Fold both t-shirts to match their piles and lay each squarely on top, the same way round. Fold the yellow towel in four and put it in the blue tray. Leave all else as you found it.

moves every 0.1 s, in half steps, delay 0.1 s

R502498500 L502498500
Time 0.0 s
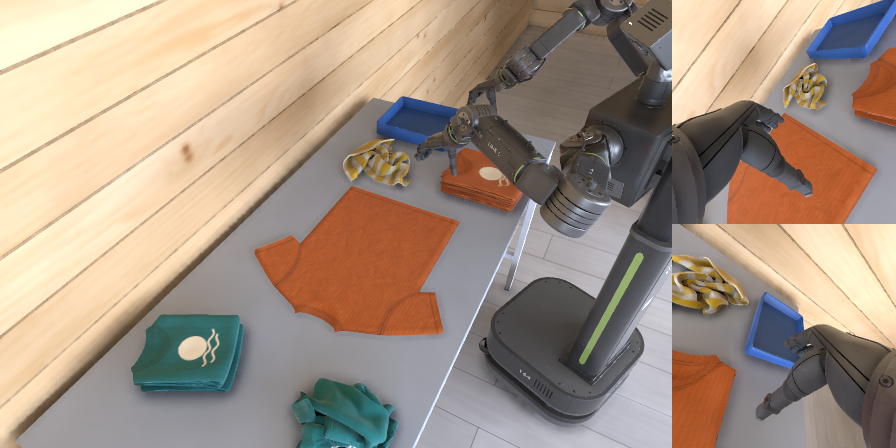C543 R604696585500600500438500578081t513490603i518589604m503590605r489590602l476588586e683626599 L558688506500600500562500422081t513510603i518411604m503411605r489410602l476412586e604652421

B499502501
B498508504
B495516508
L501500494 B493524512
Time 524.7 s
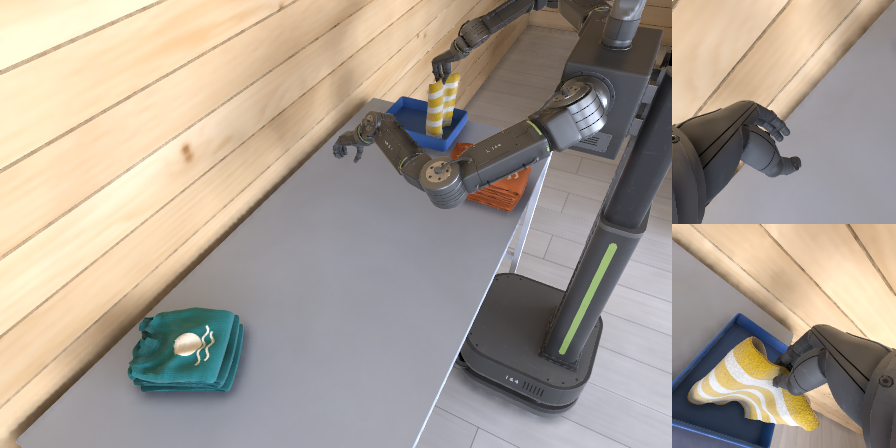C543 R578695631500600500421500562003t508526604i519541605m502542607r489540603l476540592e664628643 L500714555489599509574514435032t513483604i518438605m504438605r489438602l477436592e554673467

R471540518497494495500
R460536522496492493500
R455536525496492493500
R456536524494492494500
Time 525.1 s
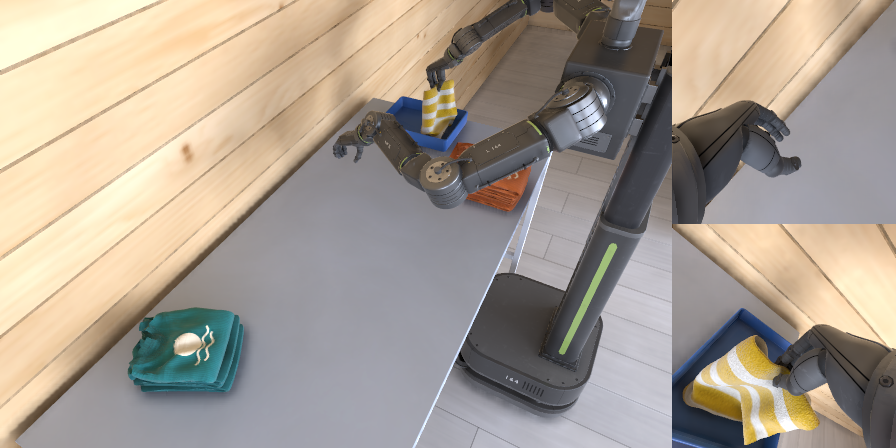C543 R574703634503600498420504559003t508526604i519541605m502542607r489540603l476540592e659630642 L500713555489599509574514435032t513483604i518438605m504438605r489438602l477436592e554673467

R461536521495492496500
R465536519497494495500
R469538519498494497500
R471538518498494497500e456520485
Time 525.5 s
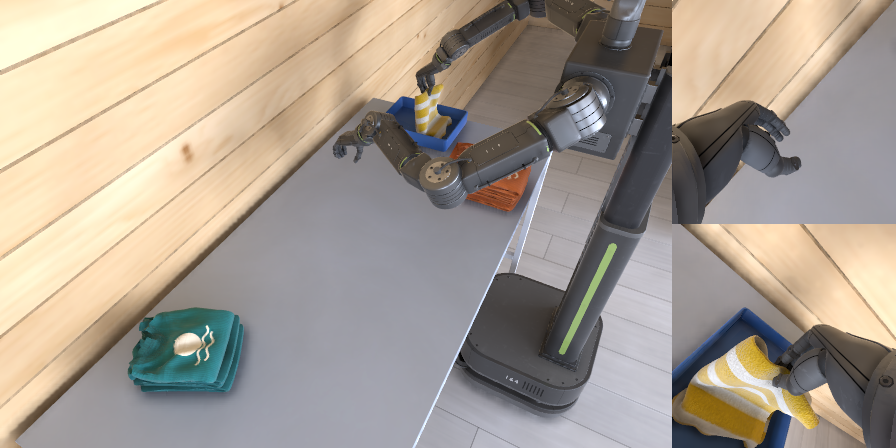C543 R567709638507600495417508556003t509526604i519541605m502542607r489540603l476540592e652633641 L500714555489599509574514435032t513483604i518438605m504438605r489438602l477436592e554673466

R474538516498494497500e460516485
R476536515498494497500e460520485
R477534512498496497500t508535483
R480532513498496497500
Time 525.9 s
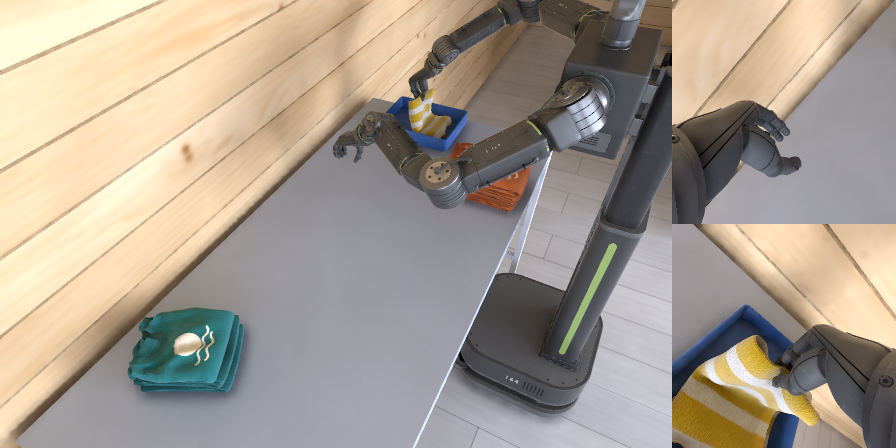C543 R562715641510599494416511553003t509526604i519541605m502542607r489540603l476540592e646636639 L500714555489599509574514435032t513483604i518438605m504438605r489438602l477436592e554673466

R482528509
R490520506499498498500
R495510503500498500500
hold
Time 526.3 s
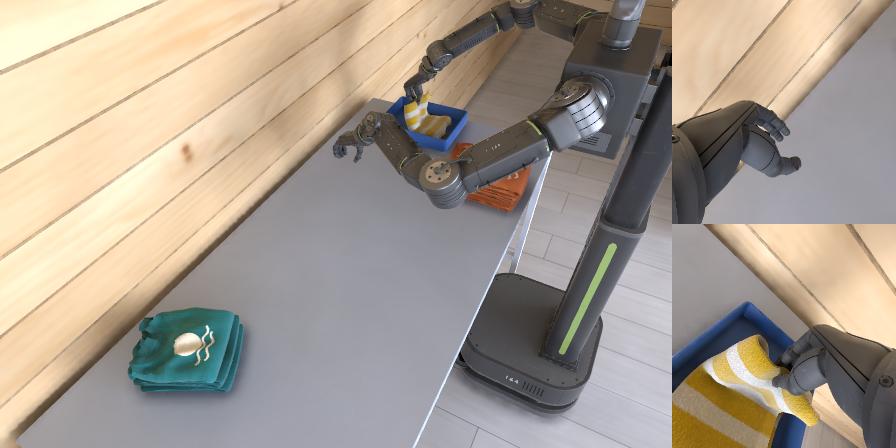C543 R559720642512599493415514551003t509526604i519541605m502542607r489540603l476540592e642640637 L500714555489599509574514435032t513483604i518438605m504438605r489438602l477436592e554673466

hold
hold
hold
R505486497
R509474495501502502500
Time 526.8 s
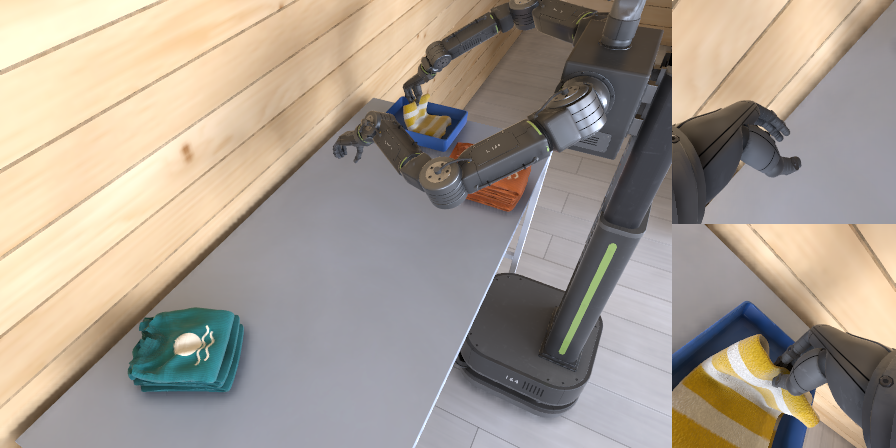C543 R558721643512599493415514550003t509526604i519541605m502542607r489540603l476540592e642640636 L500714555490599509574514435032t513483604i518438605m504438605r489438602l477436592e554673466

R510462494
R514456492501504502500
R514452492502502503500
R515450491502504503500
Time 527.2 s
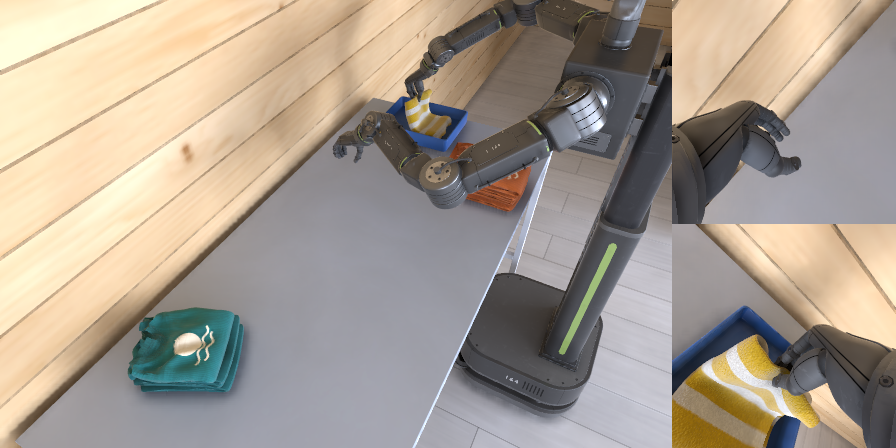C543 R560715642510599494415512551003t509526604i519541605m502542607r489540603l476540592e644638638 L500713555490599509574514435032t513483604i518438605m504438605r489438602l477436592e554673466

R518450491e519472507
R519448488502504503500e520468506
R520446487
R522446486502504503500
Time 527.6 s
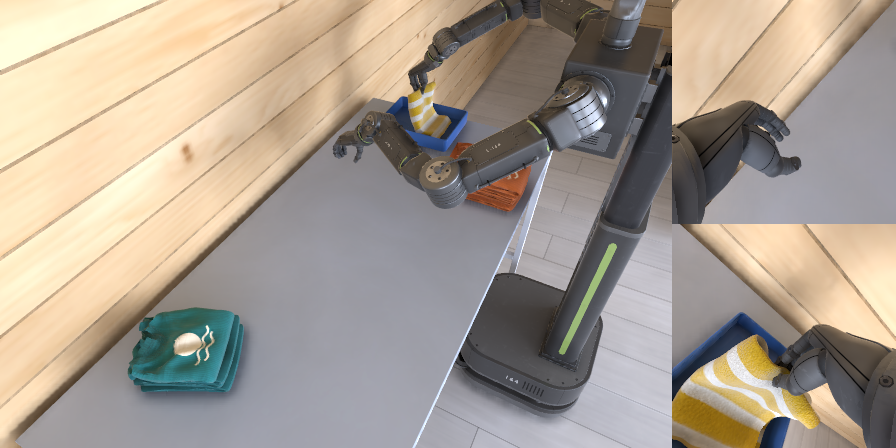C543 R562707641508600495416510553003t509526604i519541605m502542607r489540603l476540592e648633639 L500713555490599509574514435032t513483604i518438605m504438605r489438602l477436592e554672466

R524446485502504503500
R527444486502504503500
R528444485502504503500
R529440482502502503500
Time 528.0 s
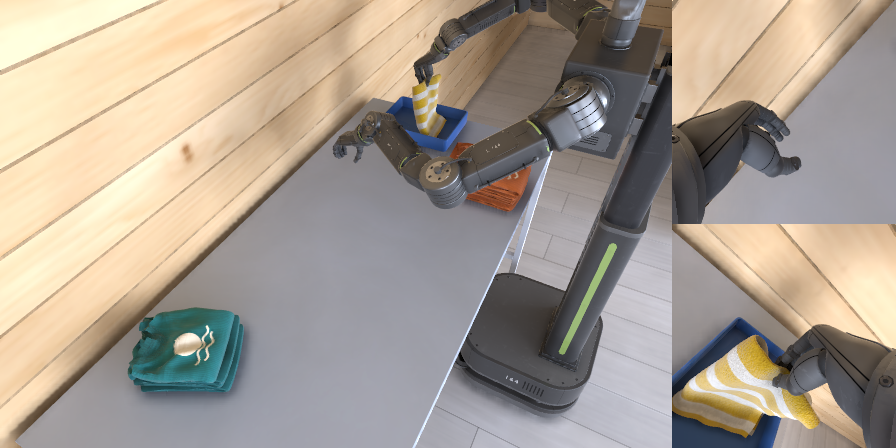C543 R566699639506600496417507555003t509526604i519541605m502542607r489540603l476540592e653629641 L500714555490599509574514435032t513483604i518438605m504438605r489438602l477436592e554672466

R531436481502502503500
R534434479502502503500e534470502
R536436478503502505500
R537440477503504505500
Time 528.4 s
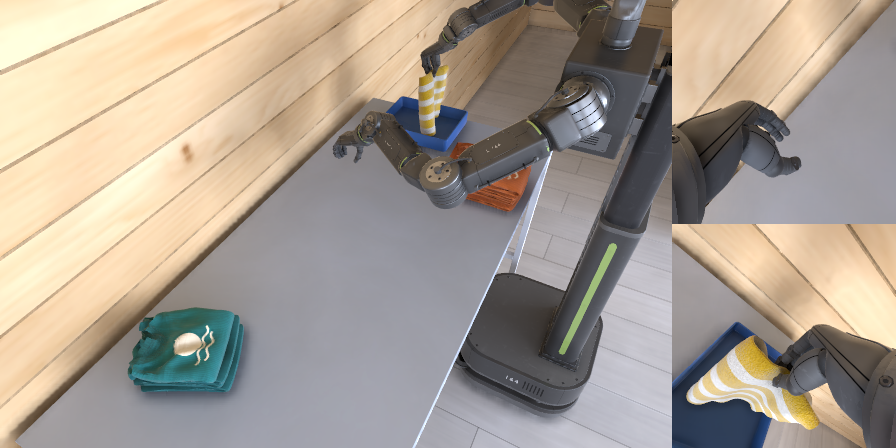C543 R570689636503600497417504556003t509526604i519541605m502542607r489540603l476540592e659625642 L500714555490599509574514435032t513483604i518438605m504438605r489438602l477436592e554672466

R539448476
R541456475502504503500
R544470473
R546482472503502501500
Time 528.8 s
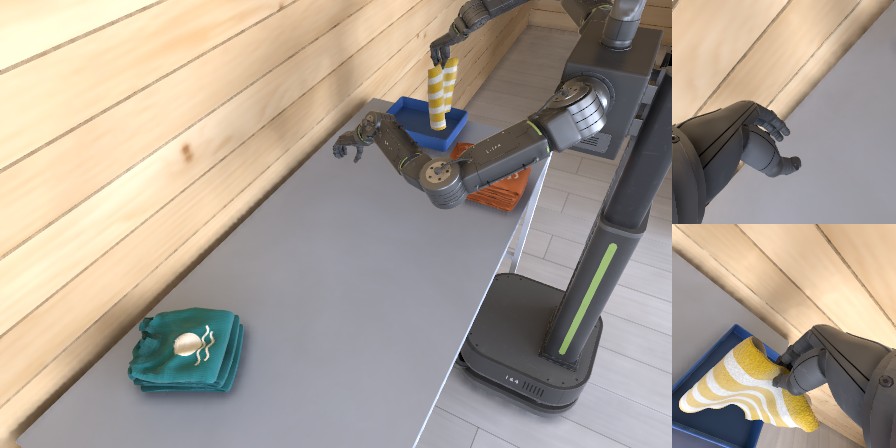C543 R576681632500600499418501558003t508526604i519541605m502542607r489540603l476540592e666622642 L500714555490599509574514435032t513483604i518438605m504438605r489438602l477436592e554673466

R552492470
R556496468500502500500e537500503
R559498466500502500500e539500502
R559498466
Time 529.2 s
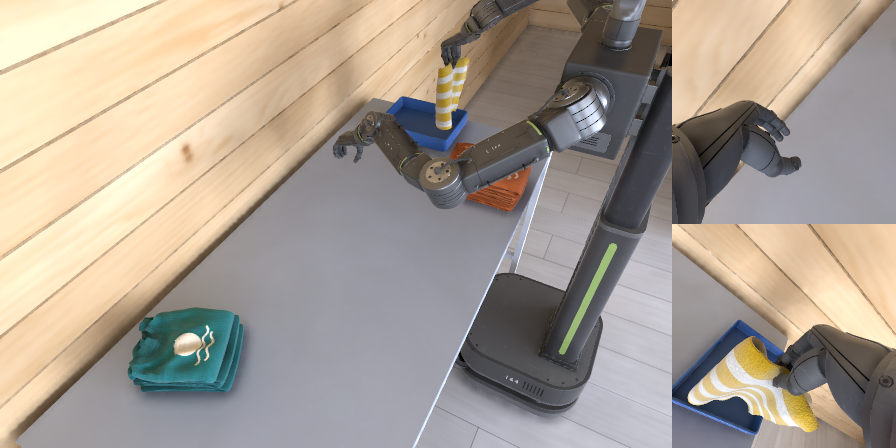C543 R584679628500600500419500559003t508526604i519541605m502542607r489540603l476540592e672622643 L500713555490599509574514435032t513483604i518438605m504438605r489438602l477436592e553673467

R554498469500502500500
R549500472
R541506475
R534512479
